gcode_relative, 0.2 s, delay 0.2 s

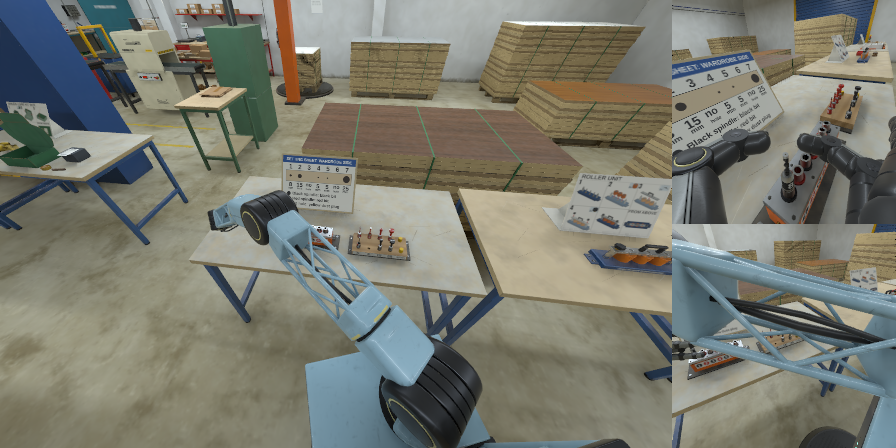R 843 265 211, 28 -94 -20, -96 -26 -13, 30, tips 0 -28 158, 30 123 157, 0 25 160, -30 124 158. Camera 19 188 908, 69 -14 -71, -20 -98 0

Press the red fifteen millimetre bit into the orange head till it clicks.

G91 G1 X0.0 Y-0.1 Z0.0 A0.0 B0.0 C0.0 S29.2
